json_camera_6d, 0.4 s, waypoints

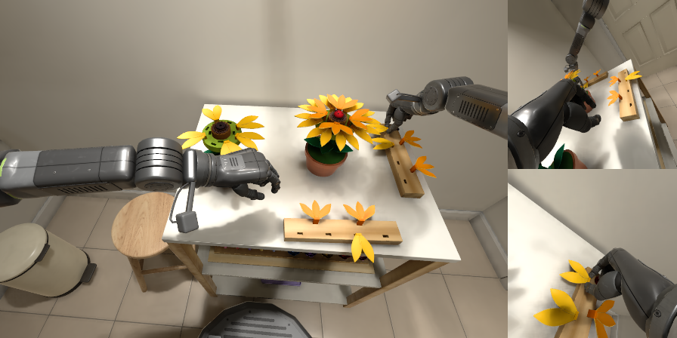R 427 -133 752, 0 61 79, 8 -79 61, 3, tips 15 34 124, 16 59 126, 7 44 72, -10 40 64, -21 40 58. L 27 49 498, 41 46 78, -87 46 19, 7, tips 15 -31 125, 15 -62 125, 6 -44 74, -10 -41 66, -22 -39 59. Base. Head 5 49. Camera 1358, -1 -61 -79
{"right": {"position": [0.427, -0.133, 0.752], "rotation": [-0.997, -0.066, 0.049, 0.082, -0.789, 0.608], "gripper": 0.003, "thumb": [0.015, 0.034, 0.124], "index": [0.016, 0.059, 0.126], "middle": [0.007, 0.044, 0.072], "ring": [-0.010, 0.040, 0.064], "little": [-0.021, 0.040, 0.058]}, "left": {"position": [0.027, 0.049, 0.498], "rotation": [0.272, 0.759, -0.592, -0.870, 0.457, 0.186], "gripper": 0.007, "thumb": [0.015, -0.031, 0.125], "index": [0.015, -0.062, 0.125], "middle": [0.006, -0.044, 0.074], "ring": [-0.010, -0.041, 0.066], "little": [-0.022, -0.039, 0.059]}, "base": [0.000, 0.000, 0.000], "head": [0.082, 0.861]}

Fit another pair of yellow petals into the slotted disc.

{"right": {"position": [0.416, -0.173, 0.702], "rotation": [-0.990, -0.139, -0.007, 0.106, -0.784, 0.612], "gripper": 0.000, "thumb": [0.015, 0.036, 0.124], "index": [0.015, 0.058, 0.125], "middle": [0.007, 0.044, 0.072], "ring": [-0.010, 0.040, 0.064], "little": [-0.021, 0.040, 0.058]}, "left": {"position": [0.027, 0.049, 0.498], "rotation": [0.272, 0.759, -0.592, -0.870, 0.457, 0.186], "gripper": 0.007, "thumb": [0.015, -0.031, 0.125], "index": [0.015, -0.062, 0.126], "middle": [0.006, -0.044, 0.073], "ring": [-0.010, -0.041, 0.066], "little": [-0.021, -0.039, 0.059]}, "base": [0.000, 0.000, 0.000], "head": [0.082, 0.861]}
